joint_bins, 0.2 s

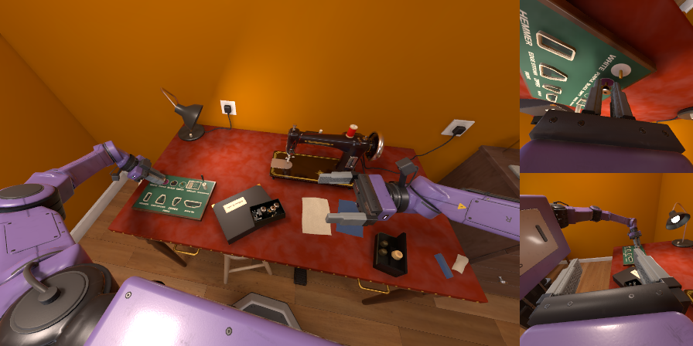R joints 137 54 26 121 49 -67 73, 382 -72 332, -21 97 -7, 98 22 1, 94. L joints 71 73 80 51 114 79 56, 492 571 42, 23 -45 -87, 89 45 0, 19. Torso joints 735. Base. Camera 124 20 695, 61 16 -78, 26 -97 0

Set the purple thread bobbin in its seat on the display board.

128 128 128 128 128 128 128 255 126 126 128 125 130 128 126 34 128 128 128 128
